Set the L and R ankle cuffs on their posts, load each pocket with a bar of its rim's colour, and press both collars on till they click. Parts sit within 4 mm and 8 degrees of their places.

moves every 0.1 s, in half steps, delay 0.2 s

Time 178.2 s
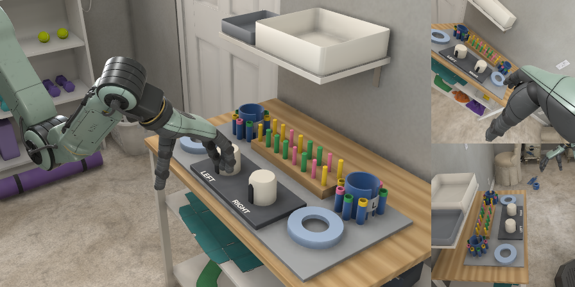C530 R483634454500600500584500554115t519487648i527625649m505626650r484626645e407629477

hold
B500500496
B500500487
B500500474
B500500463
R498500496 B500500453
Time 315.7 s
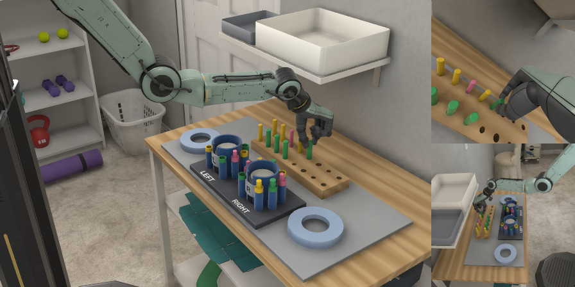C530 R566688571500600500585500552003t520539649i521571651m508552589r487548579e460615531

R500500500t501512496i502487495m500500496r500500496
R501494501i502488496
R501484501m500500496r500500497
R500460500m500500496r500500497
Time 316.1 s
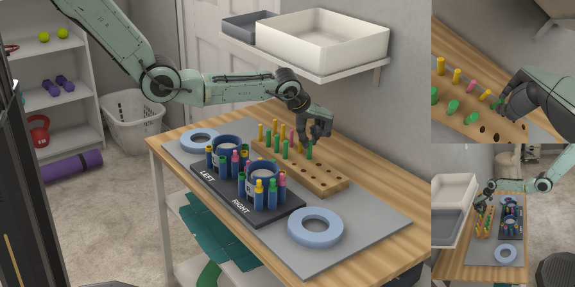C530 R566688571500600500585500552002t519540648i522570650m508552586r487549576e460615531

R494442495500498500500m500500496r500500497
R472442477500488500500m500500496r500501497
R443450459500478500500m500500496r500501497
R422454443500470500500
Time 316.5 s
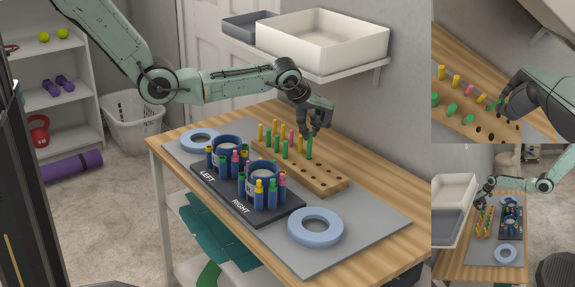C530 R565678570500600500584500554002t519540648i522570650m508553582r487548573e459616530

R413450435499466501500m500500497r500501497
R410448432500464503500
R412448433500464503500i502489497m500501498r500501498
R410452432499462504500m500501498r500502499
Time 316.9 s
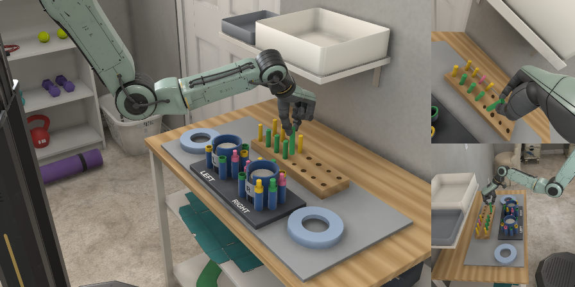C530 R547667558502600500570499572002t519540648i522570650m508553578r487550569e446623523

R406458428499462504500
R403474425500460503500
R405492427499458504500
R425502443499466504500
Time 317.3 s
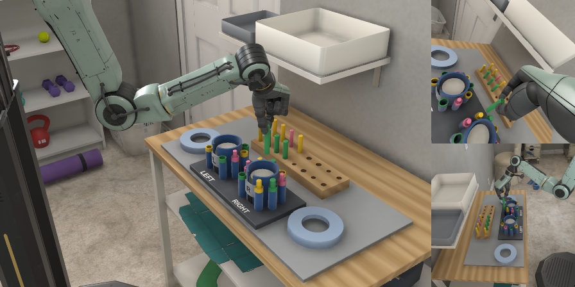C530 R527657542502600500547499588002t519540648i522570650m508554576r487552568e436627517

R450506463499476504500
R476506481499486504500
hold
R500500500
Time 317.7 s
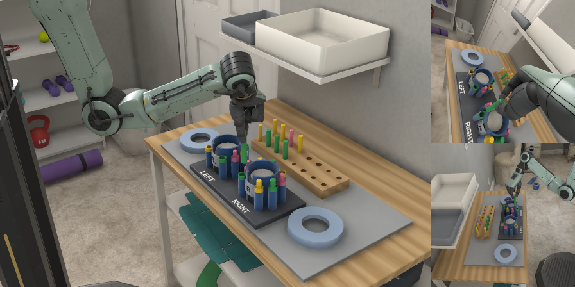C530 R512658531501600500526500597002t519540648i522570650m508554576r487552568e429629514

hold
hold
R498518490503500500500
R496534483506500497500
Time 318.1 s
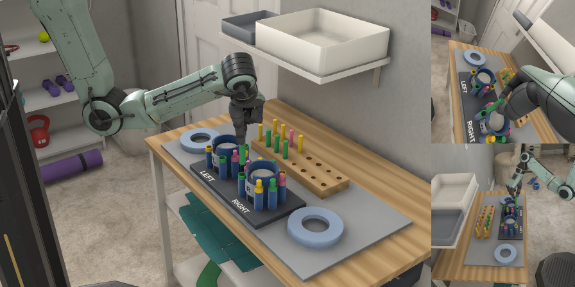C530 R512658531500600500525500597002t519540648i522570650m508554576r487552568e429629514

R497534489
R498528496t502512497
R500530500
R500538500
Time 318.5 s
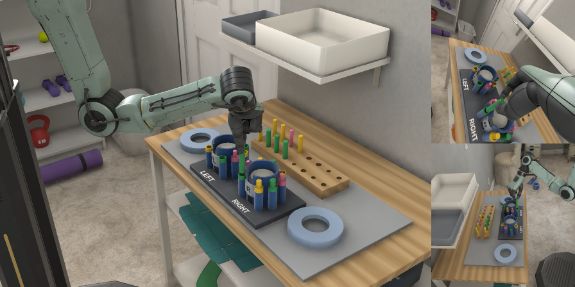C530 R512664529501600502525497597002t519540648i522570650m508554575r487552568e427629514

R500554500500490500500
R500564500500480500500
R500558500499486499500
R500542500
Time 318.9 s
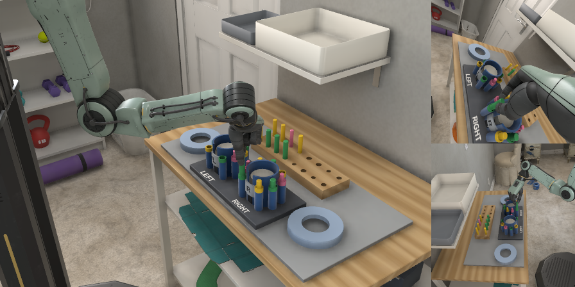C530 R512675529501600502520497598002t520540648i522570650m508554576r487552568e426629514

R499522501
R499506501501500499500
hold
hold
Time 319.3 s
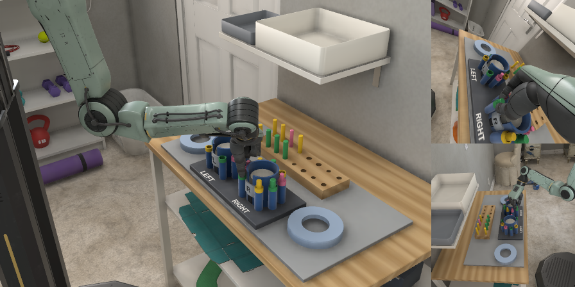C530 R512683529501600502516498599002t520540648i522570650m508554575r487552568e427629514

Rt502508497i501491497
R500502500t500503499i500497499
Rt500499500i500501500
R500498500
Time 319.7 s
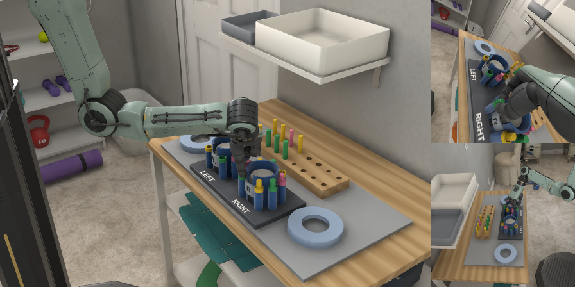C530 R512683529502600503516497599002t520540648i522570650m508554575r487552568e427629514

R500482500t500499500i500501500
R503464503500502500500
R517454520500516500500t500498500i500502500
R535456542499532501500t500495500i499506500m500499503r500498503
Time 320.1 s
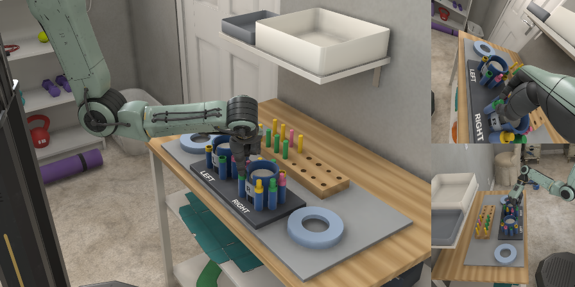C530 R512680529502600503516497599005t519538648i522572650m508554575r487552568e427629514

R548474560500546503500i499507500m500499505r500497507
R557494574501556501500m500499510r500497508
R560504576500560500500r500499507
R560504574500558500500r500499505
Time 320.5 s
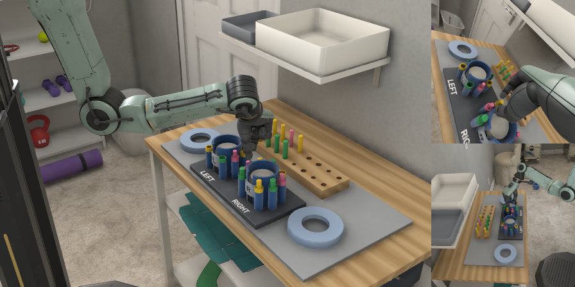C530 R520673539500600502542498591012t519534648i521578650m508553579r487549572e427629516

R556504570500556500500m500500503
R553504567500552497500m500500503r500500502
R553504564500550497500
R551504563499550499500m500500502
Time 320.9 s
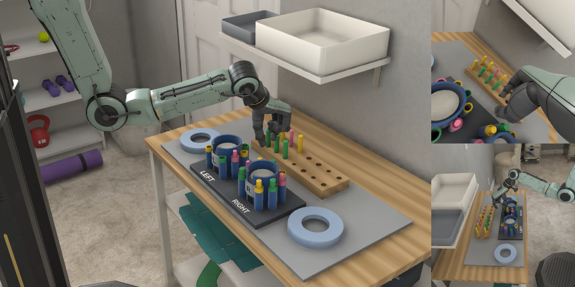C530 R533674555499600501577500564013t519534648i521579650m508552587r487548579e429629520

R550508561499548499500
R542528552500540497500
R530548538500530497500t500501501i500498500
R515548519499518499500t500501500i500497499
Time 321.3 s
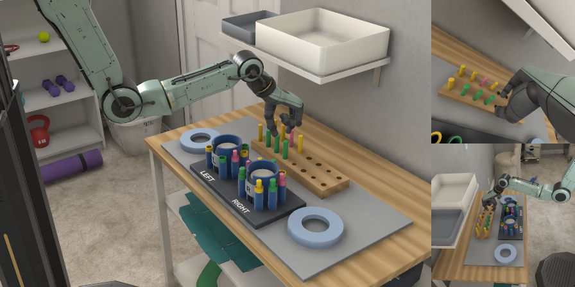C530 R544675569499600500595501532013t519534648i521579650m508552589r487549579e435627527

R504536504t501506499i501492498m500500498r500500498
R499528499t500502500i500498500m500500501r500500501
R499526499i499501500r500500501
R499516499i499503501
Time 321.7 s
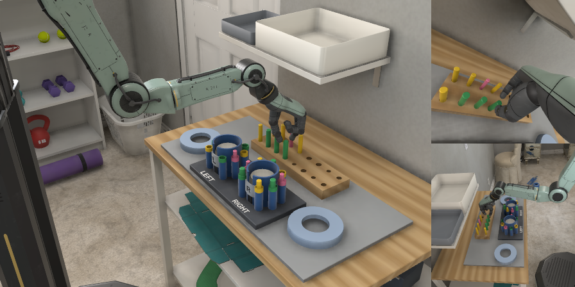C530 R547684573500600500598500522007t520537648i521574649m508552588r487549579e439625530

Rt500499500
hold
hold
R501502499t500505500i501496500
Ri501495500
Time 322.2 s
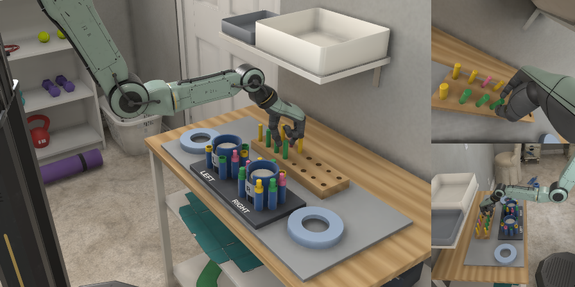C530 R547687572500600499598500522009t520536649i521577650m508552590r487549580e439625530

Rt500505500i501494500
Rt500505500i500495500
R500500500t500502499i500498499
Rt501507498i501494498m500500497r500500498
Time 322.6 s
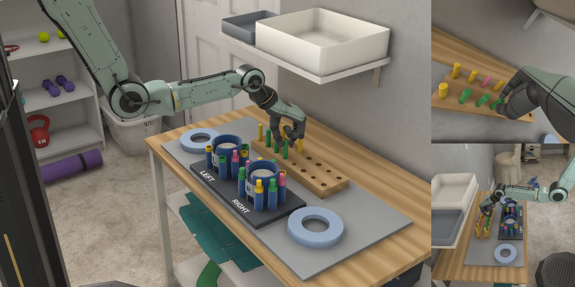C530 R547688572500600499598500522003t520540649i521572651m508552590r487549580e439625530

Rt501511496i502489496m500499496r500500496
Rt501513496i502488496
R500494500i502487496m500500496r500500496
R500484500m500500496r500500497
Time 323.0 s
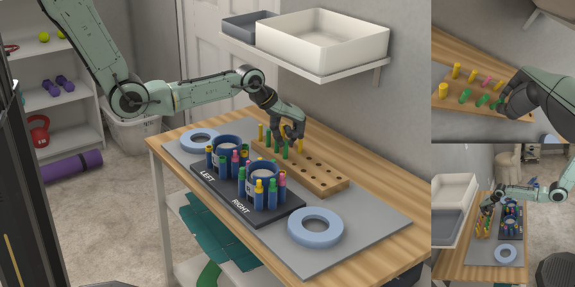C530 R547688572500600499598500522001t520541648i522571650m508552587r487549577e439625530

R500462500m500500496r500500497
R494442497m500500496r500500497
R468438485500510500500
R441444470501520501500m500500496r500501497
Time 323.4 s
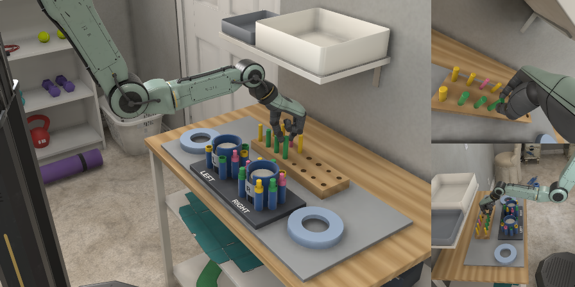C530 R547682572500600500598500522001t520541648i522571650m508552582r487549573e439625530

R425438464501524501500
R420428463500526500500m500501497r500501497
R410432459499530501500
R400444455499532501500m500501498r500501498
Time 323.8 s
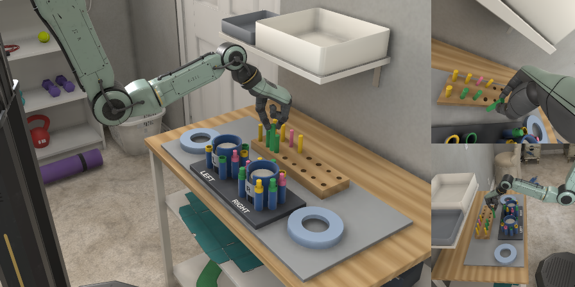C530 R534668566501600501600499507001t520541648i522571650m508552578r487550570e428628527

R392466453499532501500
R389488450500530503500
R410500459499524504500
R439502472497516503500
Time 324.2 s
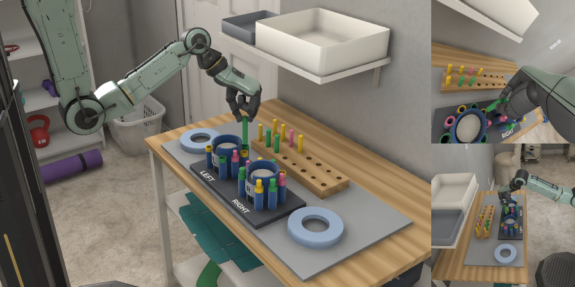C530 R512657556502600501599499483001t520541648i522571650m508553576r487551568e412631520

R470504486499510501500
R490504496
hold
hold
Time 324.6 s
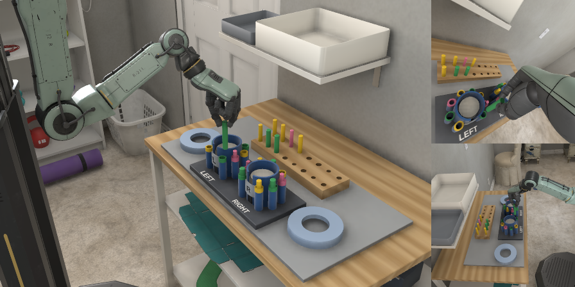C530 R500658551501600500596499473001t520541648i522571650m508553576r487551568e400631513

hold
R490516502
R480532504500500497500
R485534502
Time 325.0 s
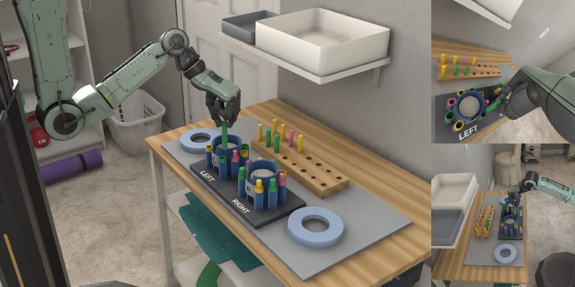C530 R500658551501600500596499473001t520541648i522571650m508553576r487551568e400631513

R493528502500500497500
R500530500
R501538501
R500554500
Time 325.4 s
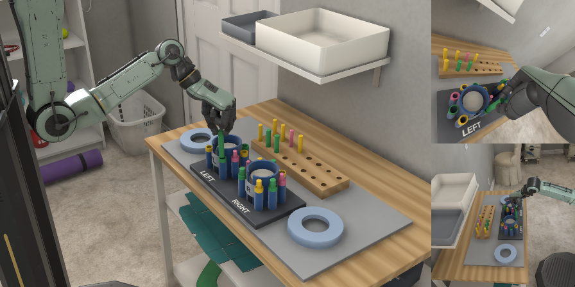C530 R497666551503600500596497473001t520541648i522571650m508553576r487551568e396630510

R500564500
R499558499501498499500
R499544499
R499524499
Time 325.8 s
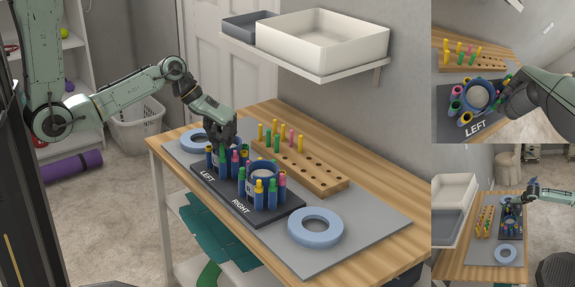C530 R498678551502600500596498473001t520541648i522571650m508553576r487551568e394630509

R500506500
hold
hold
hold
R500500500t501509497i501491497m500501500r500501500
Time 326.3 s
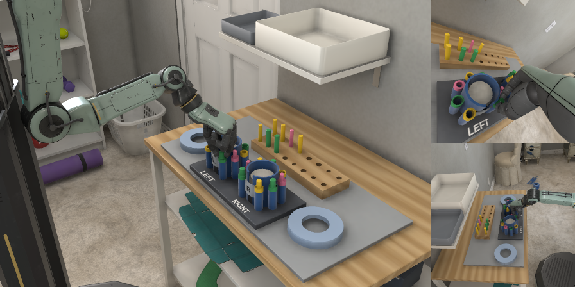C530 R497683551503600500596497473001t520541648i522571650m508553576r487551568e393630509

Rt500503499i500497499
R500500500t500499500i500501500m500499500r500499500
R500498500m500499500r500499500
R500482500t500499500i500501500
R506462503t500501500i500499500
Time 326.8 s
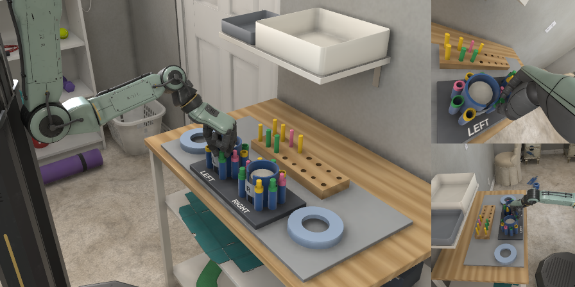C530 R498683551503600500596497473003t519540648i521572650m508554576r487551568e393630509

R528454514499490501500t500498500i500501500
R556458527499478501500t500495500i499505500m500500505r500499504
R585476540499468501500m500499505r500499506
R607496549499460501500m499500510r500499506
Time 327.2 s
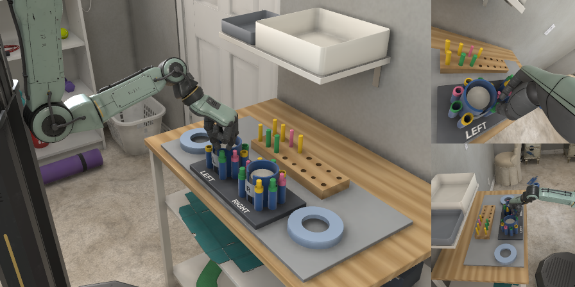C530 R500676553503600500597497476003t519540648i521573650m509553576r487550568e395630510

R614504553499458501500r500499507
R614504553500456500500r500499506
R614502553501456501500m500500503
R612502553501458501500m500500503r500500502
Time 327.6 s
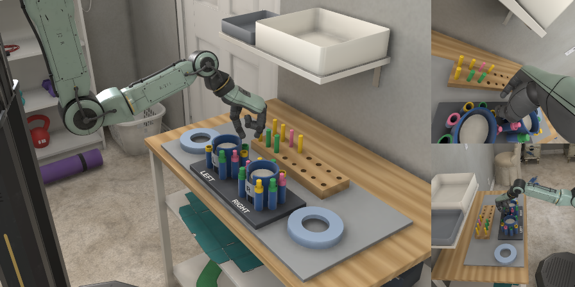C530 R522673563501600499600499504011t519535648i520578650m508552585r487549575e414631521

R606504550501460499500
R597506545501462499500
R580518537501470499500
R556540527501478499500i500498500
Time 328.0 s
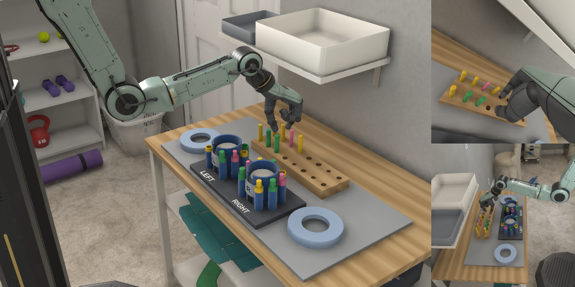C530 R546674574500600499593500536011t519535648i520578650m508552589r487548579e440625530

R529550516501488499500
R510542507501496499500t501505499i501494498m500500499r500500499
R499534501t500501500i500499499m500500501r500500501
R497528500t500501500
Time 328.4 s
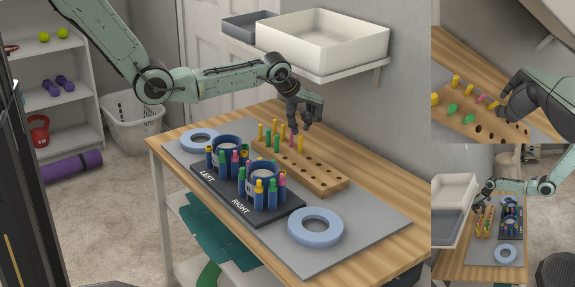C530 R560681580500600499585501552010t519535648i521577650m508552589r487548579e455618534

R499520499m500500501r500500501
Ri500501501
hold
hold
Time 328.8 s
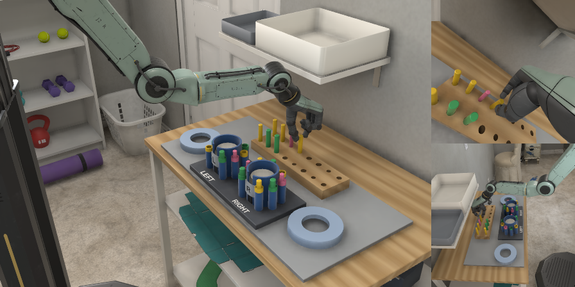C530 R560687580500600500585500553008t520537648i521575649m508552590r487548580e456617534

hold
Rt500499500i500499500
R499502501t500503500i500496500
Rt500504500i500495500
R500502500i501494500
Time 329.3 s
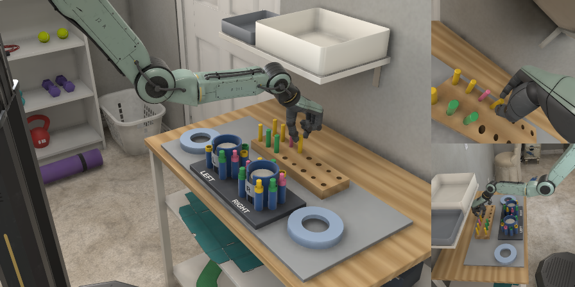C530 R560687580500600500585500553008t520536648i521576650m508552590r487548580e456617534

Rt500503500i501494500
Rt500503500
Rt500503499i500496498m500500499r500500499
Rt501508498i501492497m500500496r500500497
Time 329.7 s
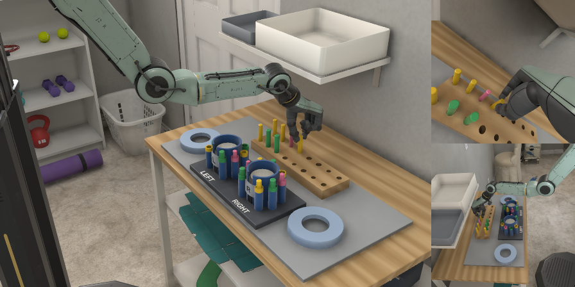C530 R560688580500600500585500553002t520540649i522570651m508552590r487548580e456617534

Rt501512496i502488495r500500496
R500494500m500500496
R500484500t501512496i502488496m500500496r500500496
R500462500m500500496
R497444494500498500500m500500496r500500497
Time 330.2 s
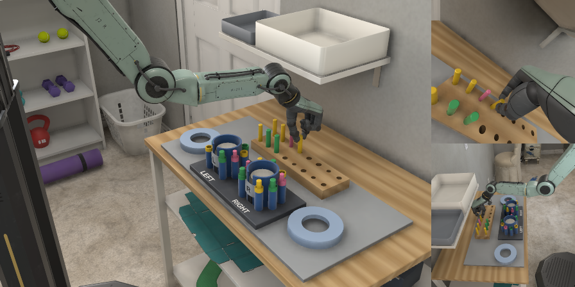C530 R560687580500600500585500553000t520541648i522569650m508552586r487548576e456617534

R489450471500486500500m500500496r500501497
R479466446500474503500
R473476435500468503500m500500497r500501497
R473474432500466500500m500500497r500501497
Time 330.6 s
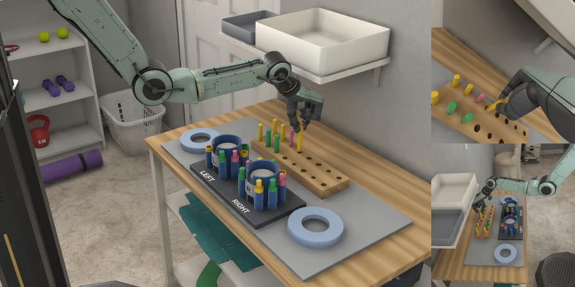C530 R559678578501600500583500556000t520541648i522569650m508553581r487549572e454619532

R468466425500460500500
R465454420500452503500t502511497m500501498r500501498
R462446414500448503500
R460444410500444503500
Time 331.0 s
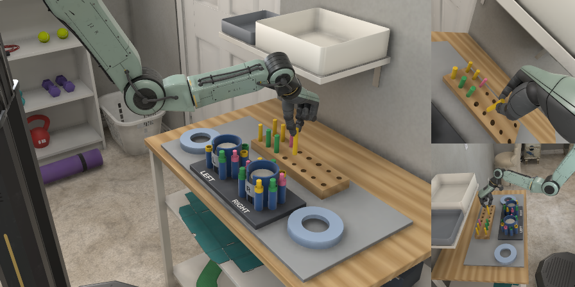C530 R552671563501600500565499576000t519541648i522569650m508553577r487550569e451621524

R463454410500442503500
R466468415500442503500
R470484432499452504500
R478494450499464504500
